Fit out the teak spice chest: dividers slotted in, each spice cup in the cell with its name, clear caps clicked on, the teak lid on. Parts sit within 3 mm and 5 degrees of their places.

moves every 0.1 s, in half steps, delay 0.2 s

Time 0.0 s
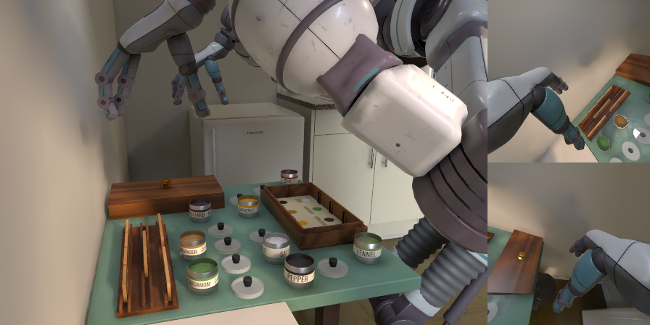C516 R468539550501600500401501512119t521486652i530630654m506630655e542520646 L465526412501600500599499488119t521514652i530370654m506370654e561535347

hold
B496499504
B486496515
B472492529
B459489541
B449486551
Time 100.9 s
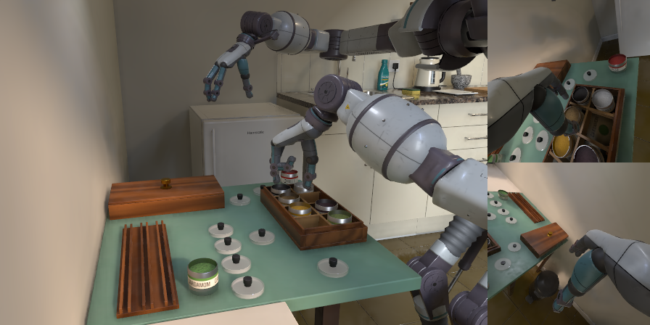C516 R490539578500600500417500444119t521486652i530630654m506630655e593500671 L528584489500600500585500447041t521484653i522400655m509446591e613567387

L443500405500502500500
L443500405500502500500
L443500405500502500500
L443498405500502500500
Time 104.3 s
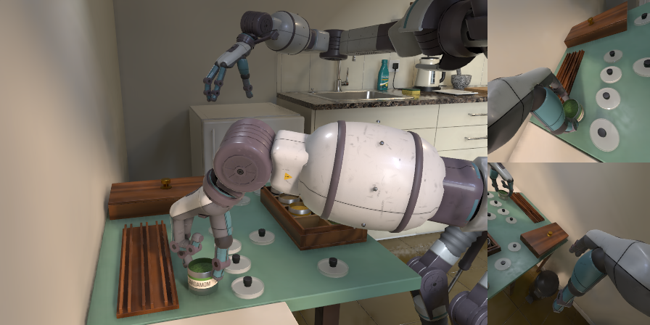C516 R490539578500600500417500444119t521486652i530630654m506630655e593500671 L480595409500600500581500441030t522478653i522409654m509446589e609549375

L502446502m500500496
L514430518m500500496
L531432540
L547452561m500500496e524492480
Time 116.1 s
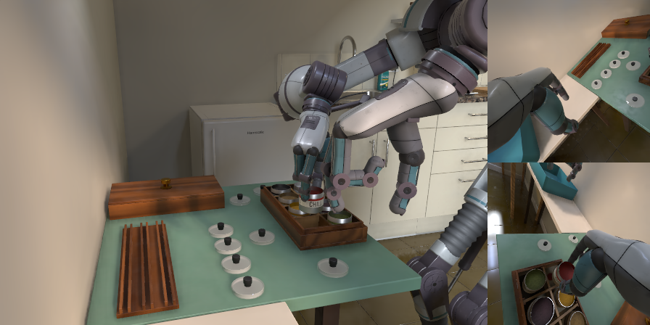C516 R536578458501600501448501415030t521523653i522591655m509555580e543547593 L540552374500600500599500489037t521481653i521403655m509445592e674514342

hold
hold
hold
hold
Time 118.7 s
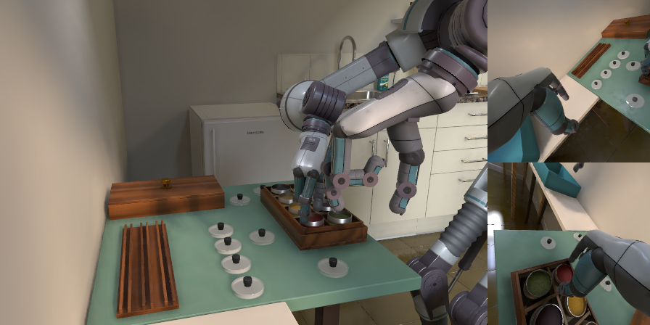C516 R536588455501600499448500414037t521519653i521597655m509554580e546552592 L540552374500600500599500489037t521481653i521403655m509445592e674514342

R418480501500524500500t500511500i501489500e486482490
R410498503502526502500t500511500i501489500e488486488
R414514503500524502500t500502499i500497499
R426530501500522502500t500499500i500499500
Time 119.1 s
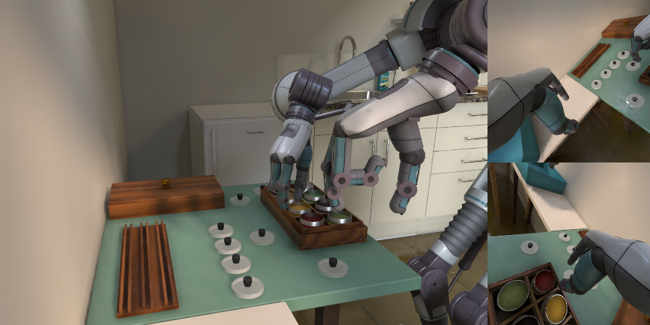C516 R522582456501600500437500422021t521529654i522587655m509555592e543548590 L540552374500600500599500489037t521481653i521403655m509445592e674514342

R454542501500514502500t500501500i500498500
R480548500t500501500i500500501
R496538500t501506499i501495499m500500498
R500520500t500503500i500498500m499500500
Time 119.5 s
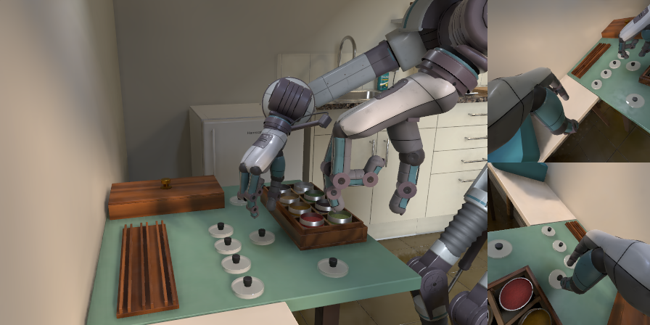C516 R509589456501600500428501431017t521531653i523583655m509555593e543549588 L540552374500600500599500489037t521481653i521403655m509445592e674514342

Rt500502500i500497500
Rt500504499i501495499m500500498
Rt499500500i500499500m500500501
Ri500502500
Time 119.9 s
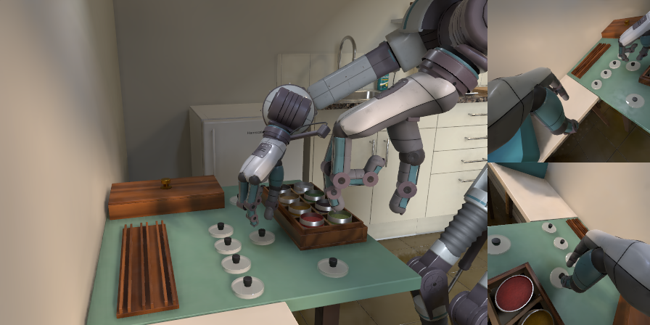C516 R508593456500600500428500431012t522535653i523580655m508555592e545551588 L540551374500600500599500489037t521481653i521403655m509445592e674514342

hold
Rt500499500
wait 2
R500520502
R500538502t500501500e508510504
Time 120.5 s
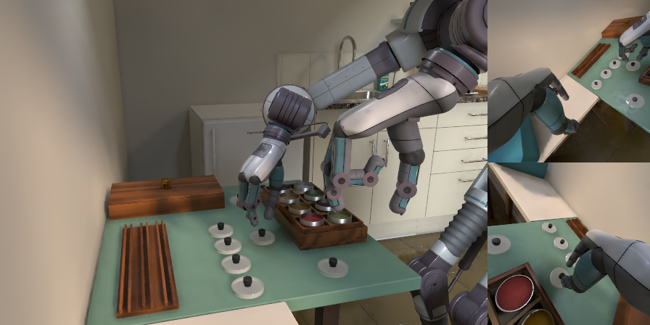C516 R508593456500600500428500431013t521535653i523581655m508555593e545551588 L540552374500600500599500489037t521481653i521403655m509445592e674514342

R502538502t500504500i500497500e506510504
R498522500e504506502
R500514500t500504500i500496500
Rt500503500i500496500
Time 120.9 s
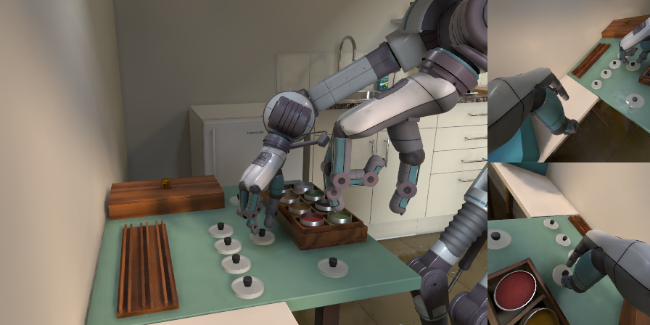C516 R508598457500600500428500431011t521536653i523580655m508555593e546553588 L540552374500600500599500489037t521481653i521403655m509445592e674514342

Rt500503500i500496500
Rt500503500i500496500
Rt500504500i501496500
Rt500501500i500498500
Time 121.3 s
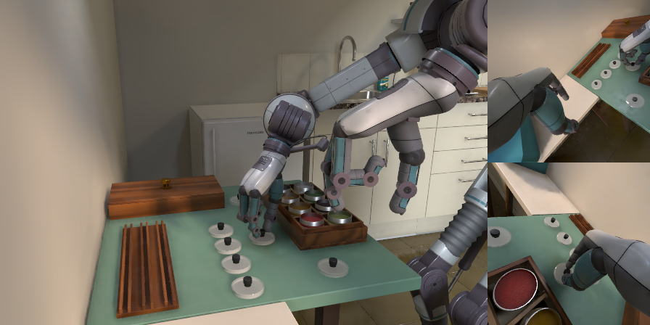C516 R508600457500600500428500431004t521540653i524575655m508555593e546554588 L540552374500600500599500489037t521481653i521403655m509445592e674514342

Rt501506498i501494498m500500497
Rt501511496i502489496m500499496
R500496500t501513496i502488496m500500496
R500478500t501513496i502487496m500500496
R500454500m500500496
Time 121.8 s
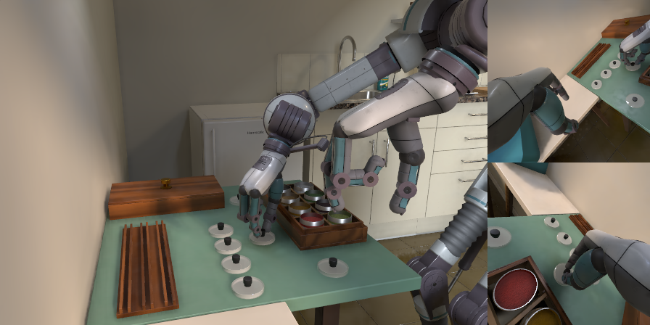C516 R508600457500600500428500431001t522542653i524573655m508554591e546554588 L540552374500600500599500489037t521481653i521403655m509445592e674514342

R506432500m500500496
R518424500m500500496e482468498
R548440499e488480498
R576464497m500500496e498498496
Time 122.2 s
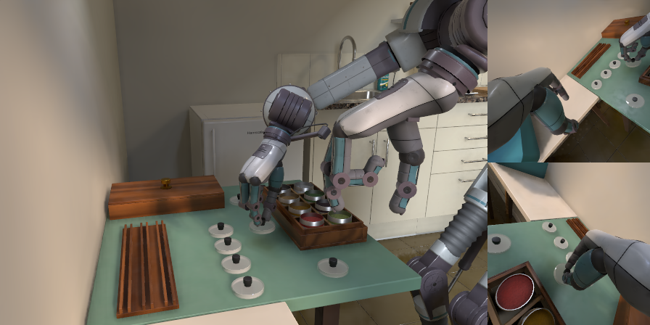C516 R509591457500600500428500431001t521542653i524572655m508554586e545551588 L540552374500600500599500489037t521481653i521403655m509445592e674514342

R592490497e506514494
R590498497m500501497e508518492
R576504497e508518490
R556504497
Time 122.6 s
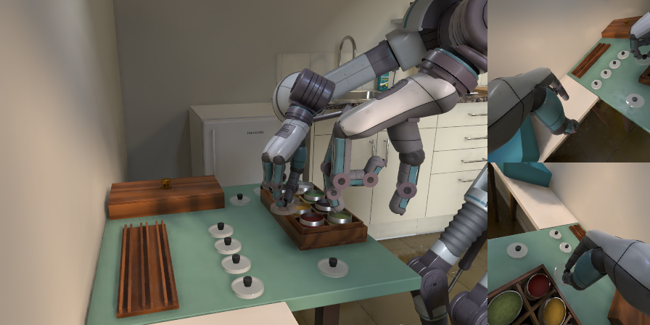C516 R523582456499600499428499431001t521542653i524572655m508555581e544549588 L540552374500600500599500489037t521481653i521403655m509445592e674513342

R532508499
R514510498
hold
hold
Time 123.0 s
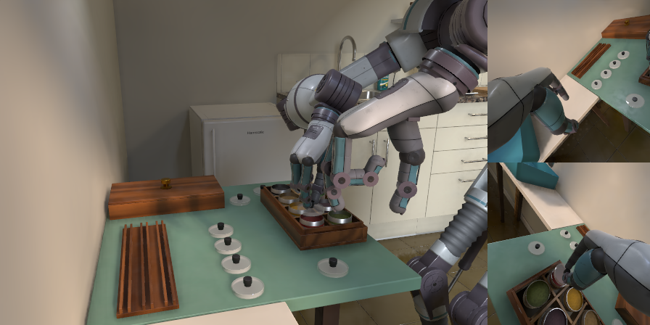C516 R536583456499600500428499431001t521542653i524572655m508556580e546553587 L540551374500600500599500489037t521481653i521403655m509445592e674514342

hold
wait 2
R500512502
R500524502
R498526502
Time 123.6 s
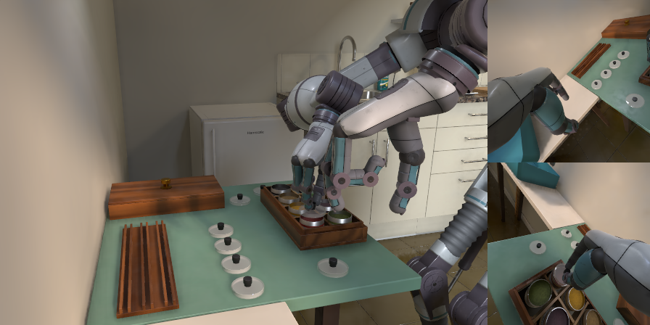C516 R536583455500600500428500431001t521542653i524572655m508556580e546553587 L540552374500600500599500489037t521481653i521403655m509445592e674514342

R498520500
R500520500t503513497m500500499
R500522500
R500522500
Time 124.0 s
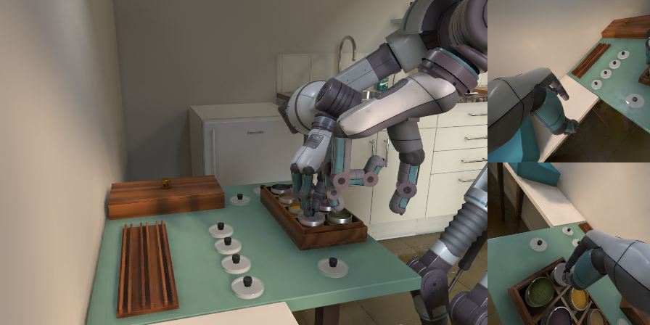C516 R536588456500600500428500431002t521542653i524572655m508556580e547555588 L540551374500600500599500489037t521481653i521403655m509445592e674514342

Rt502513496
R498514500
R498508500t501510497i501491497
R500502500t500503499i500497499
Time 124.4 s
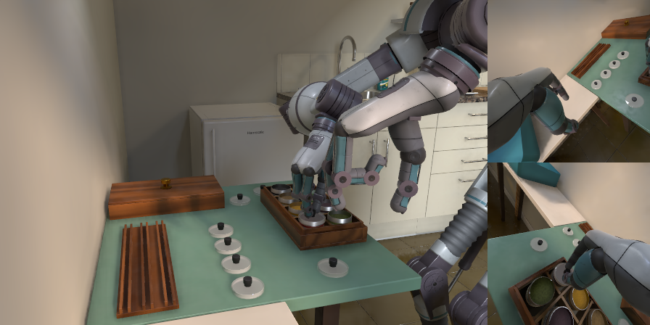C516 R536588456500600499428499431001t521542653i524572655m508556579e548556588 L540551375500600500599500489037t521481653i521403655m509445592e674513342

R500496500t500500501i500501500e494492500
Rt500499500
Ri500501500
hold
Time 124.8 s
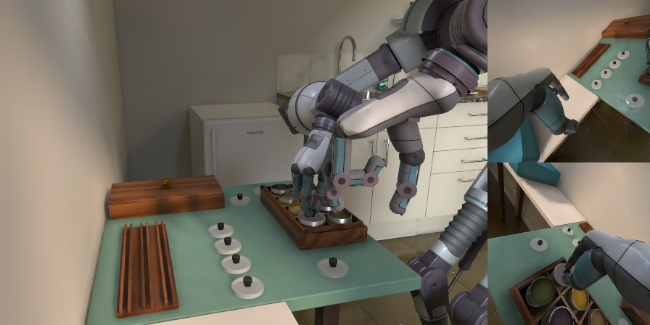C516 R536588456500600500428500431004t521540653i524573655m508556579e547555588 L540552374500600500599500489037t521481653i521403655m509445592e674514342

Rt501497500i500503500
Rt500494500i499507500m500499503
Rt500495500i499507500m500500505
Rt500498500i499504500m500499510
